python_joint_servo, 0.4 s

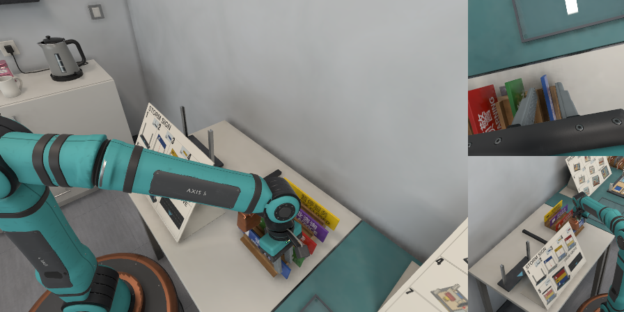R joints 50 -1 112 -15 60 -118, 408 -492 62, -7 -27 -96, -96 27 0, 32. Base. Camera 73 -543 716, 62 42 -66, 58 -82 3
arm.servo_j([0.872, -0.017, 1.959, -0.265, 1.050, -2.057])
arm.gripper.move(0.032)
base.move(0.000, 0.000, 0.000)

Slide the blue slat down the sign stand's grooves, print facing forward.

arm.servo_j([0.873, -0.016, 1.959, -0.265, 1.049, -2.058])
arm.gripper.move(0.000)
